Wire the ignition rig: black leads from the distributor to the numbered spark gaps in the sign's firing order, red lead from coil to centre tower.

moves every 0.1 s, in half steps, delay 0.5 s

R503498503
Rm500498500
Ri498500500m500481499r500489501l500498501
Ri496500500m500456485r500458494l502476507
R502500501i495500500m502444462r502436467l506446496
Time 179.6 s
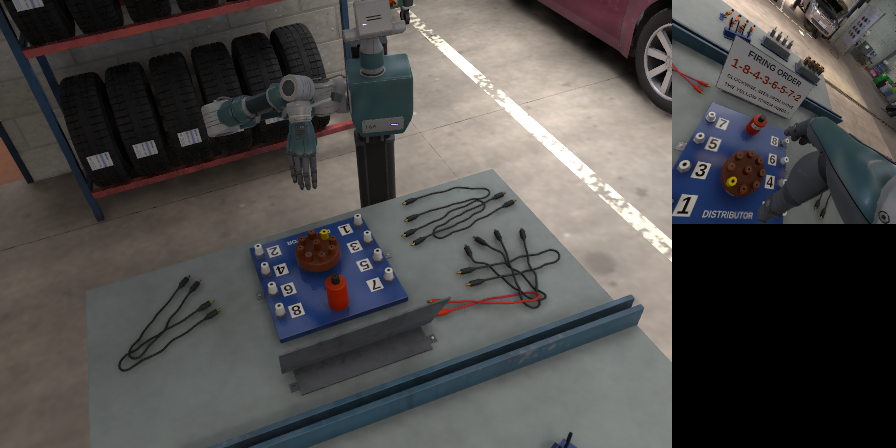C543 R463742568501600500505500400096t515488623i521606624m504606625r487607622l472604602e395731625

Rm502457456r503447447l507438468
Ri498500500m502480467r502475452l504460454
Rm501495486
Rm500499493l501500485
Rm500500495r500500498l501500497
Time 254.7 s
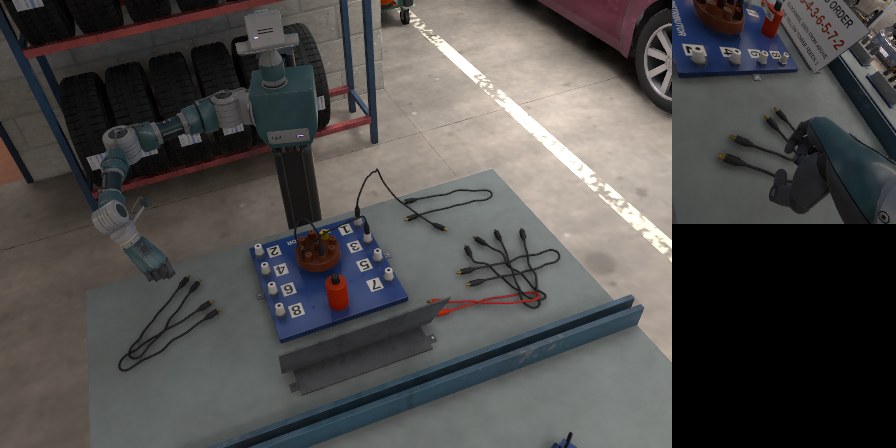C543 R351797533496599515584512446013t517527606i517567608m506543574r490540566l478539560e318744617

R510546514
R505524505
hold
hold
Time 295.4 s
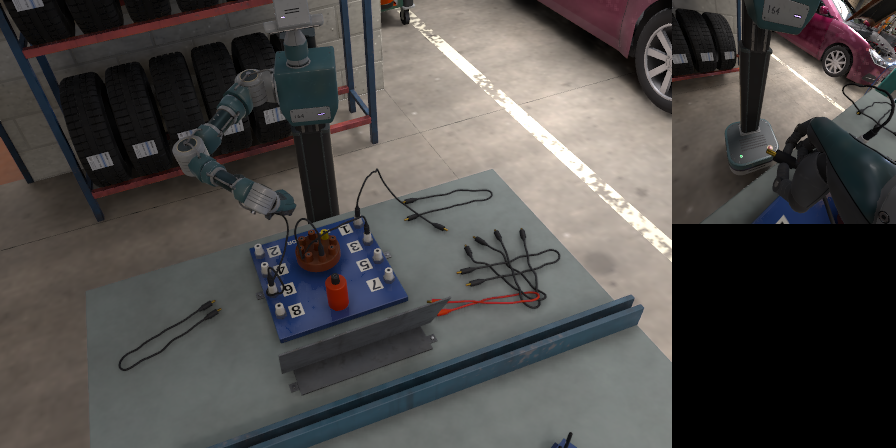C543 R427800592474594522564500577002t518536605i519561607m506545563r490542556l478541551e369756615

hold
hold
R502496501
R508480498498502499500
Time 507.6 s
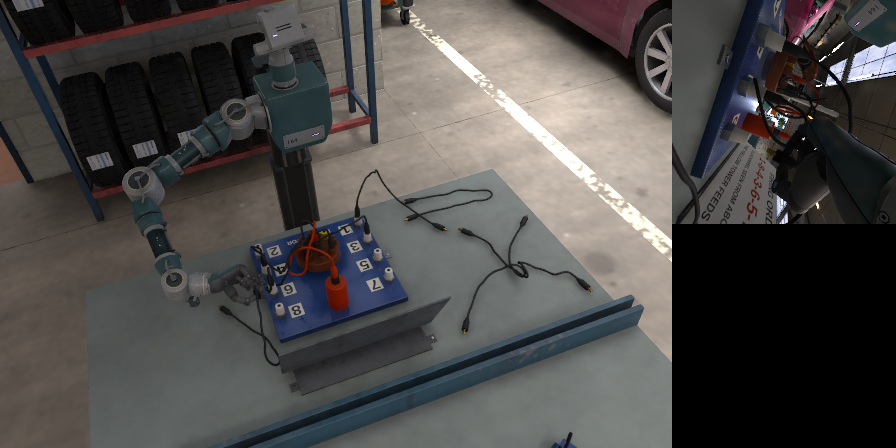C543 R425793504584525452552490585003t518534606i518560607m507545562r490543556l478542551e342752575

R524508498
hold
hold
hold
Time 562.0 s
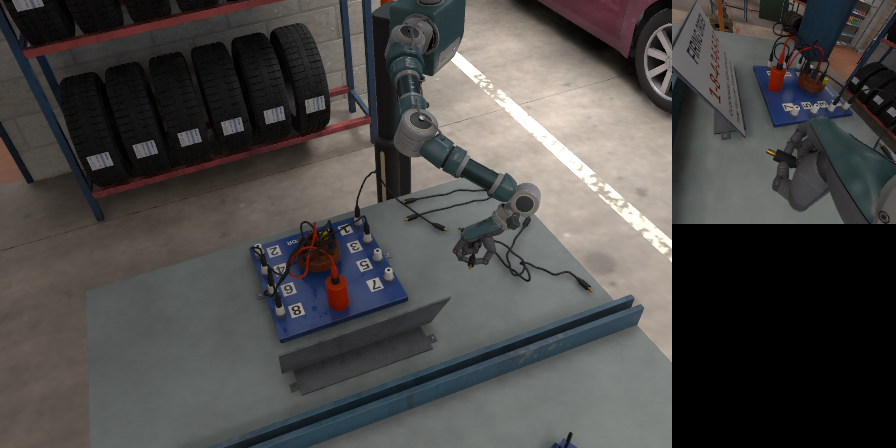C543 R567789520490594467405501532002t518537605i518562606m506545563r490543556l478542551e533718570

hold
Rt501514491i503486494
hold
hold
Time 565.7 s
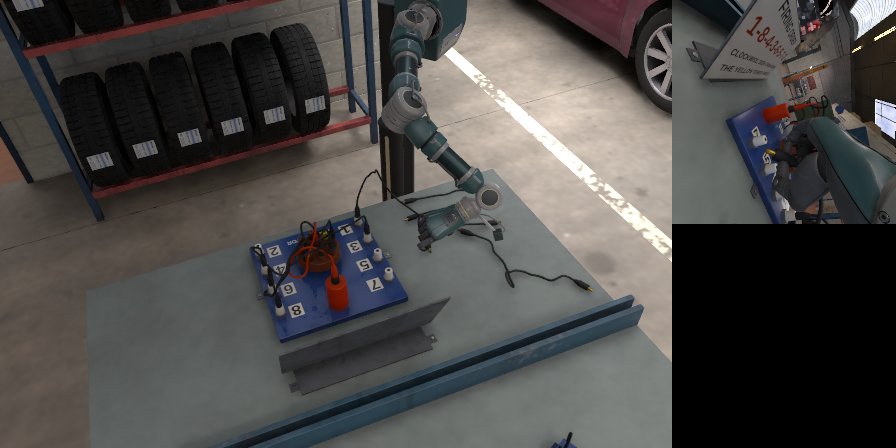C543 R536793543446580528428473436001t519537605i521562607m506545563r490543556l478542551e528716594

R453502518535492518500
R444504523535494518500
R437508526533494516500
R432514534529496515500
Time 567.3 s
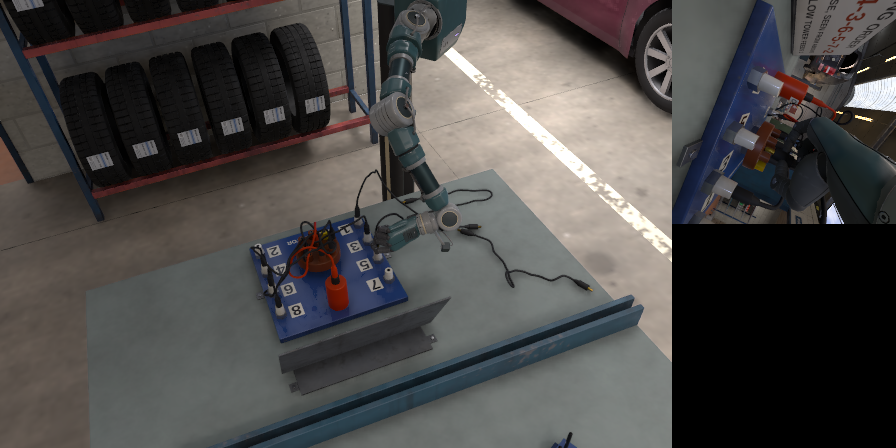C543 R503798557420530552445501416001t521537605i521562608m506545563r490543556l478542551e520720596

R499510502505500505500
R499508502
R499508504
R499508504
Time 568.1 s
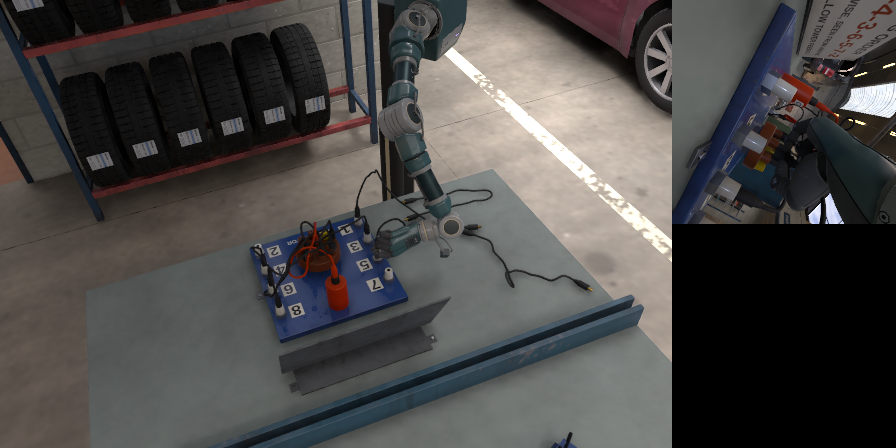C543 R503801557419522554445504416001t521537605i521562608m506545563r490543556l478542551e526725597

hold
R501502504
R497504503i503487493
R499508504
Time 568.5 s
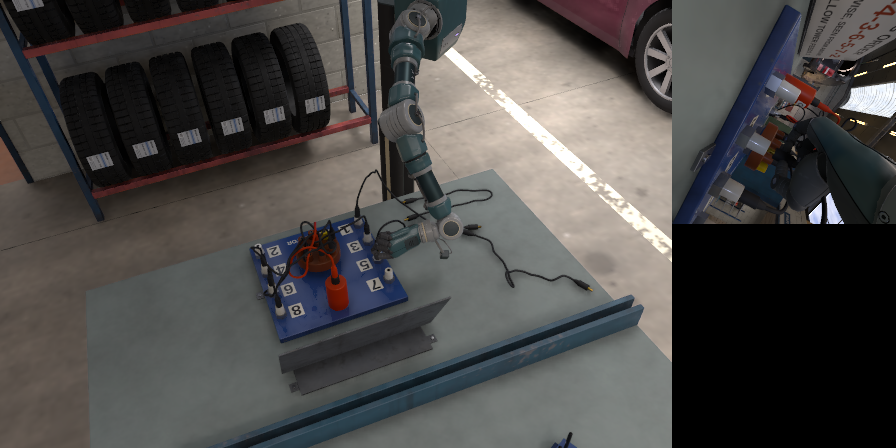C543 R503802557419522554445503417001t521537605i521562608m506545563r490543556l478542551e527726597

R502514510
R505520511
R507522511
R506522507
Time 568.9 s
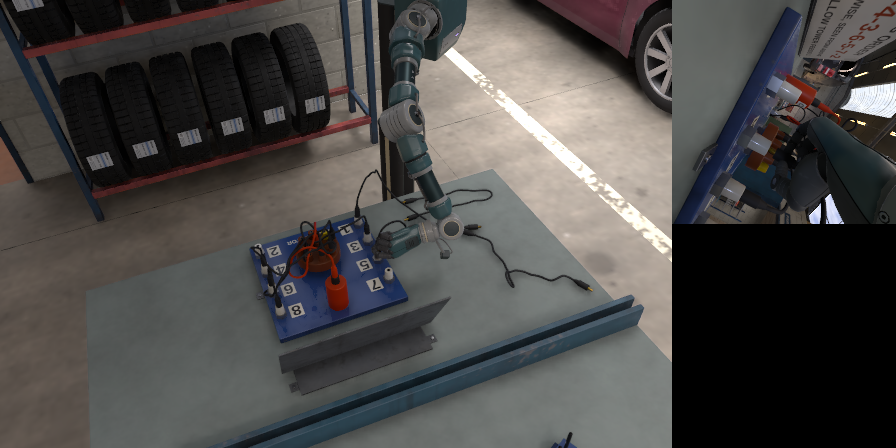C543 R503803557419522554445504416001t521537605i518562607m506545563r490543556l478542551e527726597

R503522505t500513493i502484492
R502520508
R503518512
hold
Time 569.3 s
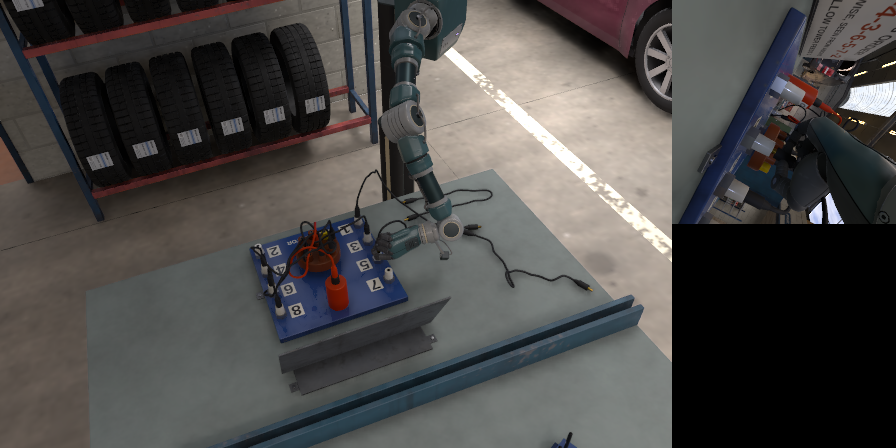C543 R503804557419522554445503417001t520538604i519563607m506545563r490543556l478542551e528728597

hold
R509514510
hold
hold
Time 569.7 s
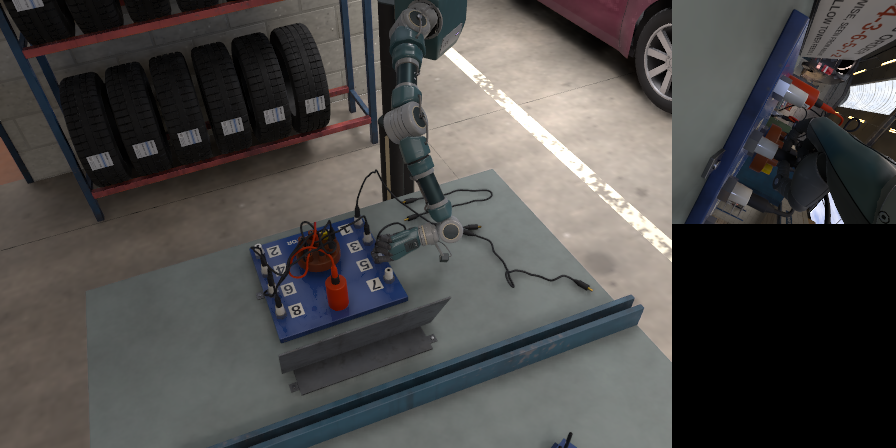C543 R502806557419522554445502417001t519538604i523563608m506545563r490543556l478542551e529729598

R505506505
R502498501
R500496502
R500496502
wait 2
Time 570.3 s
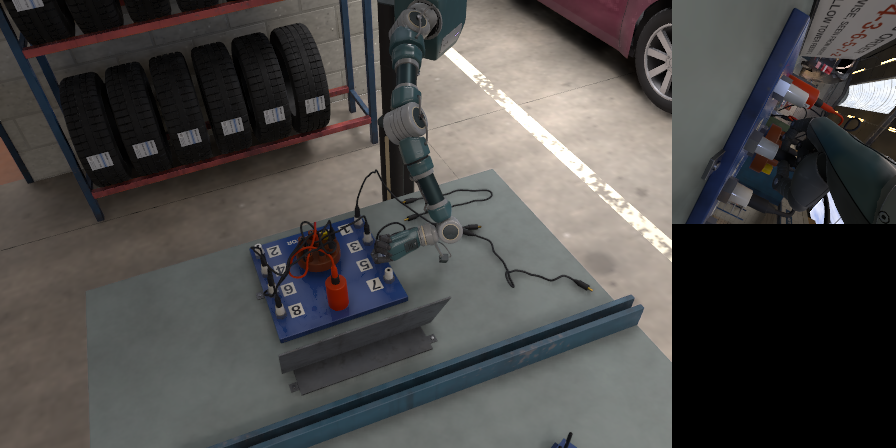C543 R502806557419523554444501417001t519538604i524563608m506545563r490543556l478542551e529729598

R503500503
R503502503t499511494i496486492
Rt499504498i498496498
Rt500499500i501500500
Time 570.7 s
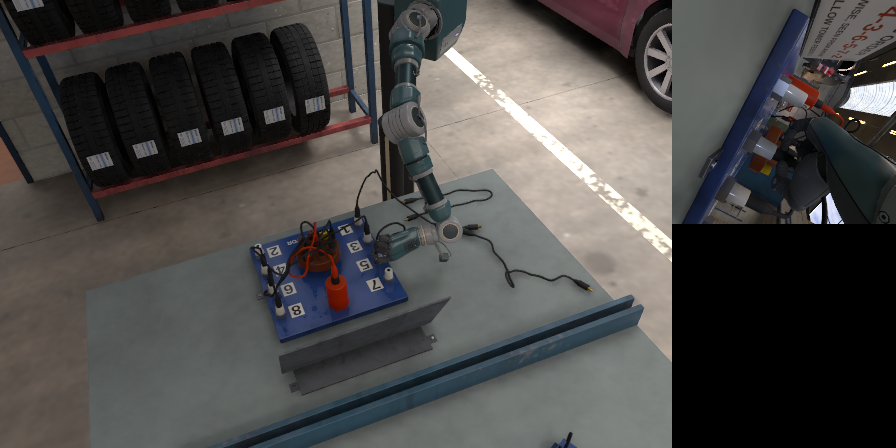C543 R502805557419522554445503417002t521537605i525562608m506545563r490543556l478542551e528728597

R501498504t501498500i504501500
Rt501498500i503502500
Rt500497501i501502500
Rt499495500i499504500m500499503r500499502l500499501
Rt499494501i498504500m500499504
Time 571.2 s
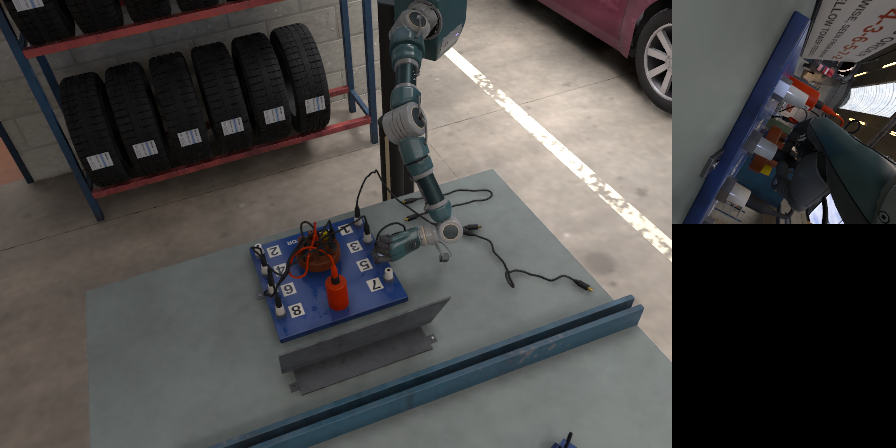C543 R503805556419522554445503416002t520537605i521563608m506545563r490543556l478542551e529729597

Rt498495500i497502500m500499505r500500503
Ri496500499m500500506r500500504l501499505
Rt498498500m500500506r500499503l501499505
Ri497499499m500500505r501497504
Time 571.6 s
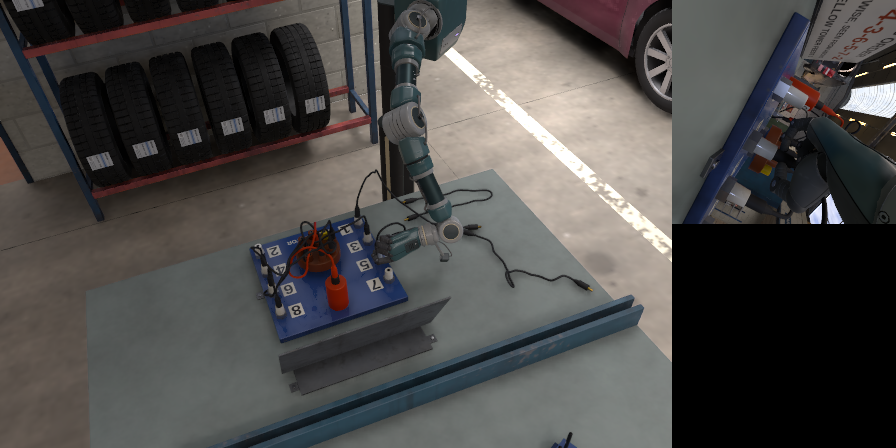C543 R503805556419522554445504416006t520534606i525565608m506545563r490543556l478542551e529728597

Ri498499500r500498504
R499498504i498499500m500500502r500499503l500500502
Rr500500502
Ri499500500r500501502
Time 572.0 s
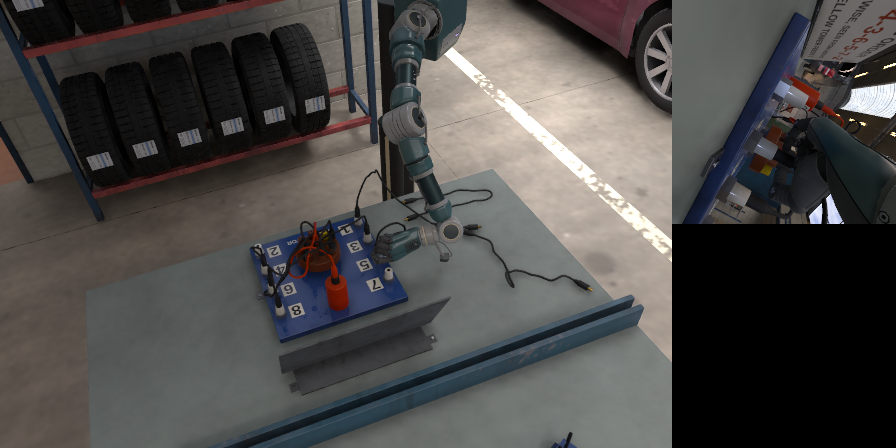C543 R503805556419522554445504416013t519528606i521568608m506544570r490542560l478540554e529728597

Rl501500501
hold
R510496499
R531492490
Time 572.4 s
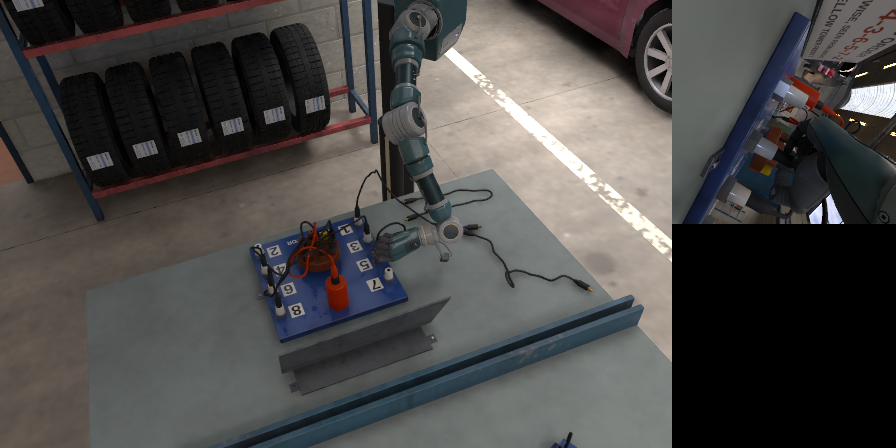C543 R503805557419522554445504416013t518527606i518567608m506544574r490539564l478540558e529728597

R550488487499500494500
R560484491498498484500
R556486502495498472500
R548486509491500465500
R538488513488506462500
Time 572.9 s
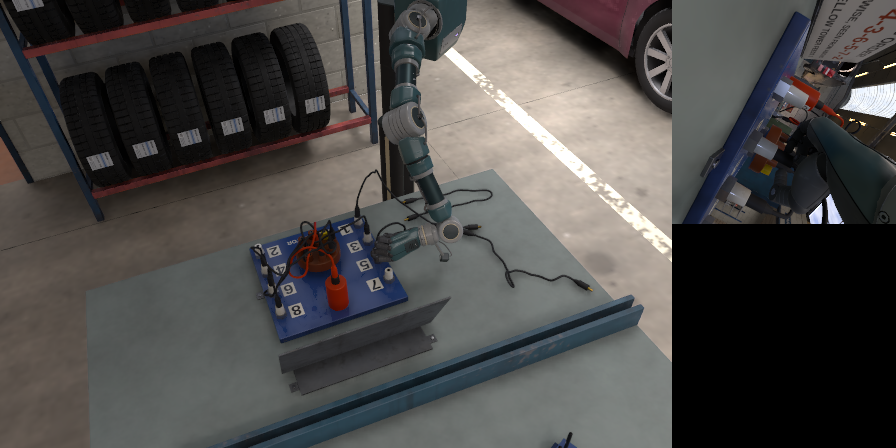C543 R503805556419522554445504417013t518527606i517567608m506544574r490540566l479540559e529728597

R532490512488512462500
R530492513489518464500
R528492513487520466500
R524492513488524468500
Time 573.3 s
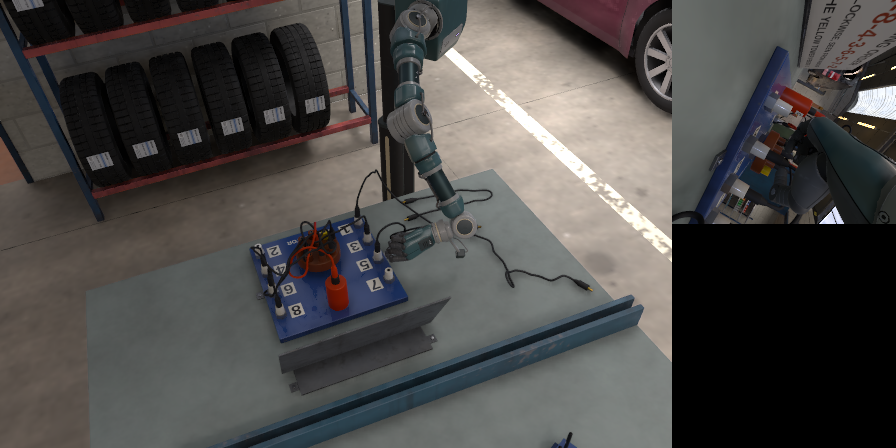C543 R514803554421531553447508416013t518527606i517567608m506544574r490540566l479540559e531725596

R520492513488526470500
R520492513489528472500
R520494513489530474500
R516494513490532476500
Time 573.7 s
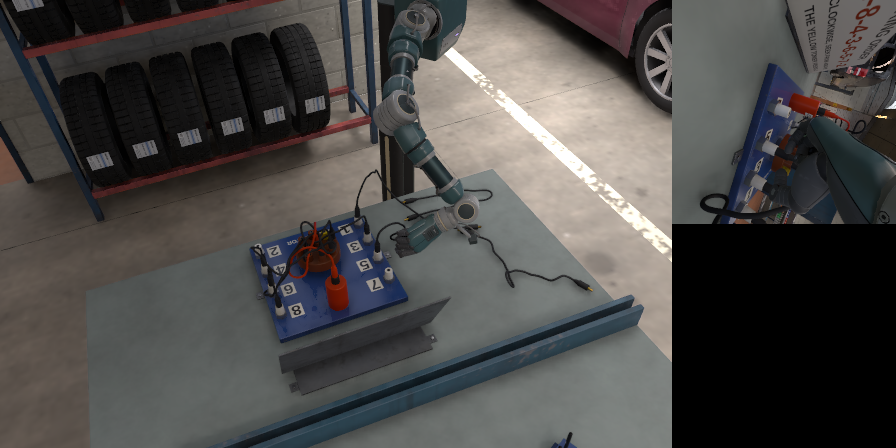C543 R522803556436554554444515419013t518527606i517567608m506544574r490540566l479540559e522718595

R516494513490534478500
R514494513493534479500
R513494511493536479500
R513494511493536481500
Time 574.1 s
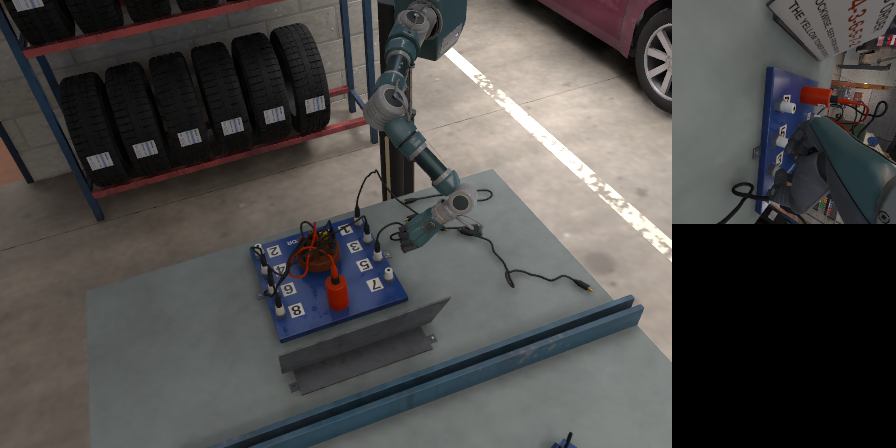C543 R528802558459570558434521428013t518527606i517567608m506544574r490540566l479540559e515714596

R511494512494538483500
R512496514496538484500
R512496514497538486500
R512496514497538488500
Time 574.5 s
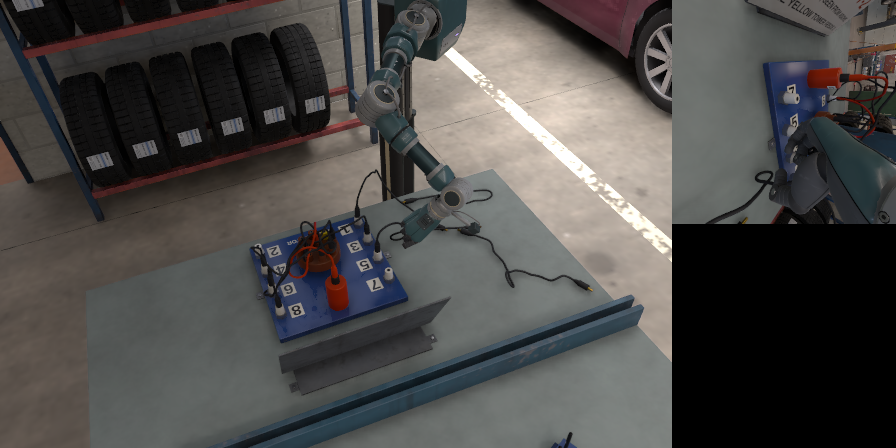C543 R532801560484579560423528442013t518527606i517567608m506544574r490540566l479540559e510711598

R511496512497540488500
R509496512499540488500
R509498512499540490500
R509496512500540492500
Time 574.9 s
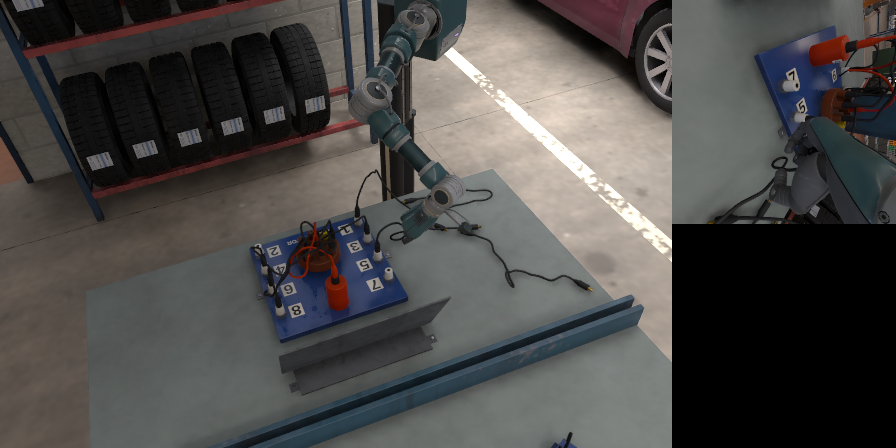C543 R536801561509582557415536462013t518527606i517567608m506544574r490540566l479540559e505710599

R511496512500540494500
R512496514502540493500
R512498514502540493500
R510496514503540495500
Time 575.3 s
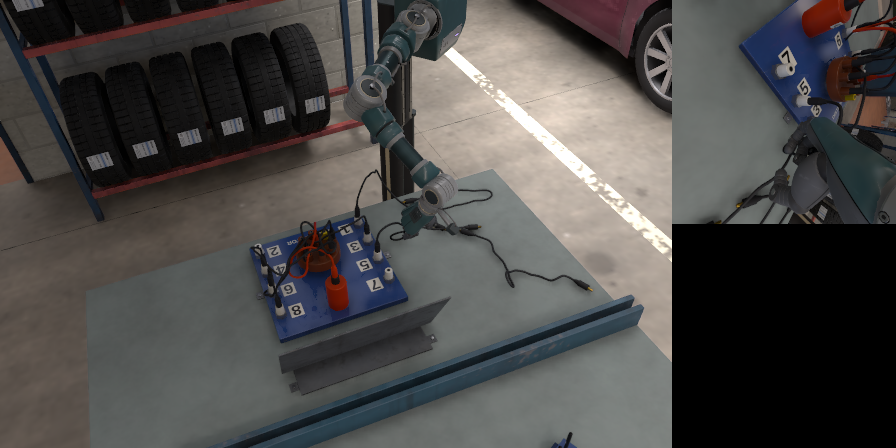C543 R539800563531581550411543486013t518527606i517567608m506544574r490540566l479540559e502708601

R509496512505540495500
R509496512505542497500
R509498512505542497500
R512498514508540498500
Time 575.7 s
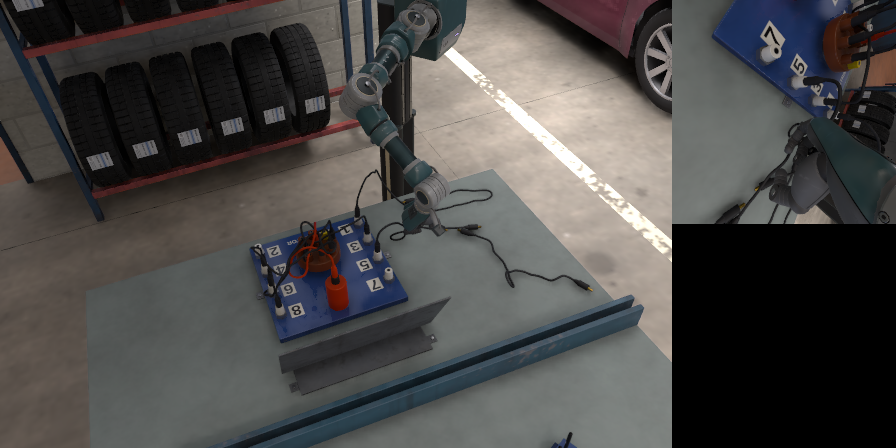C543 R542800564548578540413548511013t518527606i517567608m506544574r490540566l479540559e499707602

R512496514508540498500
R511496512508540498500
R509496512508540500500
R512498514508540500500
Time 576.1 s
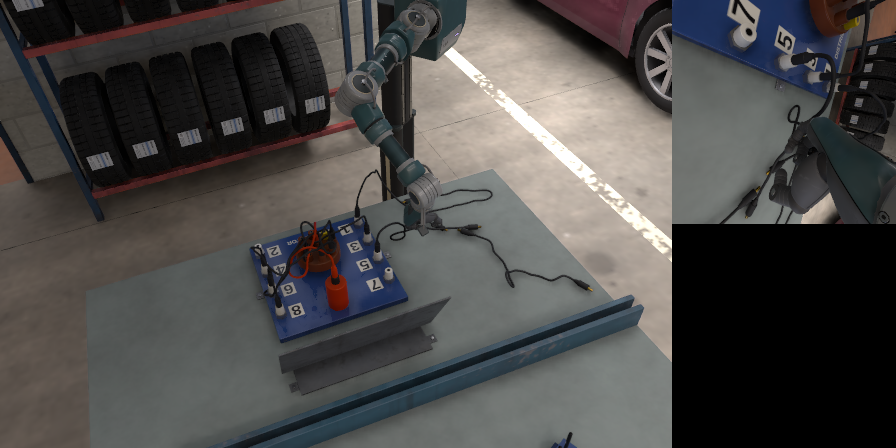C543 R545799565560575526421550536013t518527606i517567608m506544574r490540566l479540559e497706603

R512496514508540500500
R511496512510540499500
R511496512511538501500
R511498512513538501500
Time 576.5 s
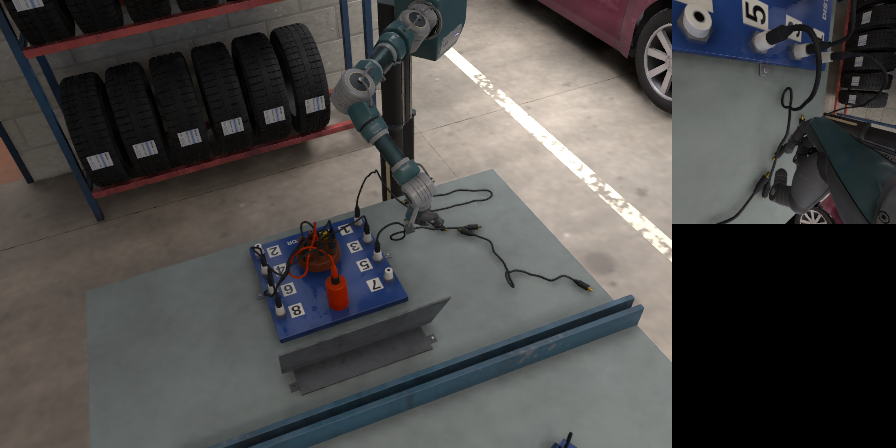C543 R547799567567574512436548560013t518527606i517567608m506544574r490540566l479540559e494705604

R513496511513538501500
R511496512513540503500
R511496512513540503500
R511496512513538503500
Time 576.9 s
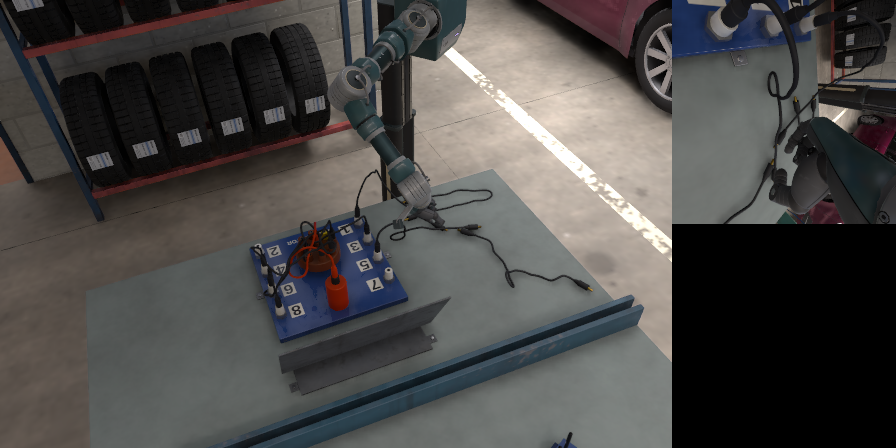C543 R550798568568573498455544578013t518527606i517567608m506544574r490540566l479540559e492703606

R513496511513538503500
R513498511513538503500
R511498512513538503500
R511498510515538502500
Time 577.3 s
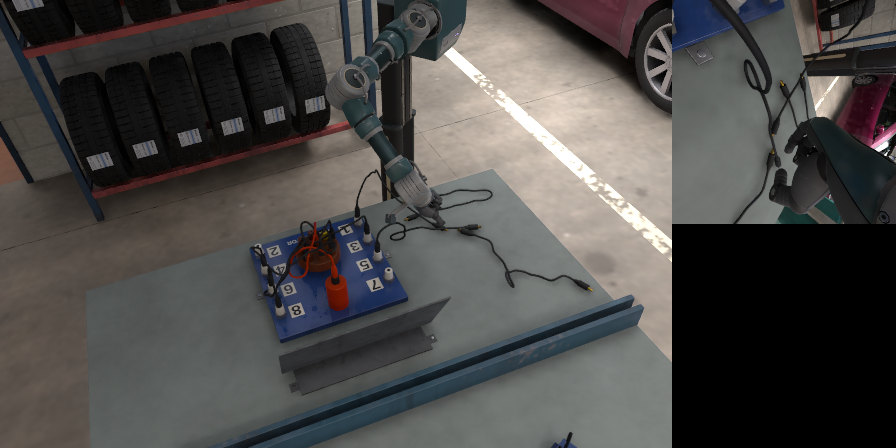C543 R552798569565575487478535591013t518527606i517567608m506544574r490540566l479540559e491702606

R513496509515538502500
R513496509515538502500
R513496509515538502500
R513496509515538502500
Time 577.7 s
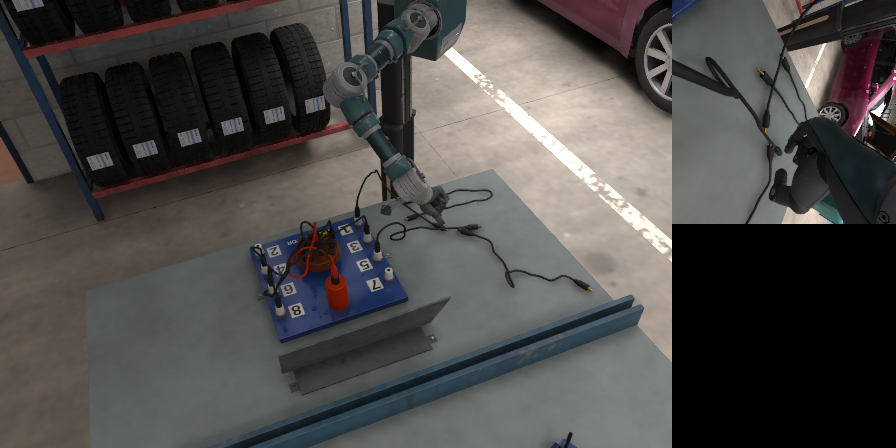C543 R554798570558578477503526596013t518527606i517567608m506544574r490540566l479540559e490701607

R513498509515536502500
R513498509517536502500
R512498507517538504500
R512496507517538504500
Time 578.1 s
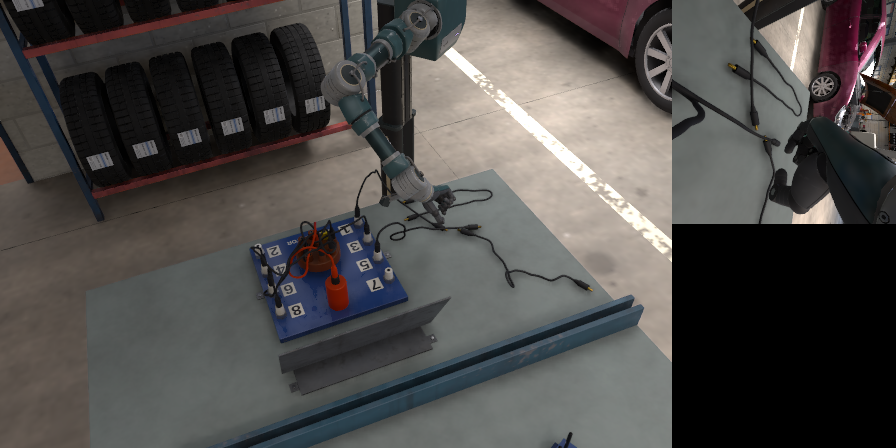C543 R556798571550582471528516595013t518527606i517567608m506544574r490540566l479540559e488700608

R512496507517536502500
R512498507517536502500
R513498509517536502500
R513498509517538502500
